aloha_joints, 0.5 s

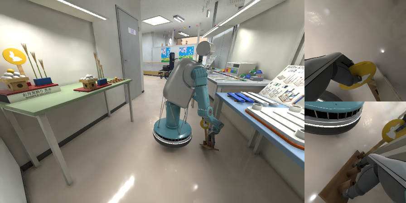R joints 37 13 -49 57 30 -54 -65, 404 -172 219, 0 -49 -87, -11 87 -49, 78, tips 15 4 125, 21 97 127, 4 96 126. L joints 27 22 -38 71 33 -56 119, 419 167 248, 4 -73 -68, 11 -67 73, 4, tips 16 -38 124, 22 -56 125, 4 -57 125. Torso joints 18. Base. Camera -20 -1166 1036, -18 91 -37, 98 18 -1
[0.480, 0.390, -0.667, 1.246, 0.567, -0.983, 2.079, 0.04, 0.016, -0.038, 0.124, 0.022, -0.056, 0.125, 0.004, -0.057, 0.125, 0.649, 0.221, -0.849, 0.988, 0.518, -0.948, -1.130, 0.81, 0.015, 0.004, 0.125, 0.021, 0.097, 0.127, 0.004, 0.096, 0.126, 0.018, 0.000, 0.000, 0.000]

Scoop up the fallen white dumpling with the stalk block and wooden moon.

[0.457, 0.412, -0.683, 1.298, 0.526, -0.947, 2.054, 0.00, 0.019, -0.058, 0.116, 0.020, -0.043, 0.119, 0.005, -0.050, 0.122, 0.605, 0.251, -0.851, 1.069, 0.474, -0.931, -1.089, 0.66, 0.014, 0.019, 0.125, 0.020, 0.092, 0.128, 0.005, 0.086, 0.126, 0.018, 0.000, 0.000, 0.000]
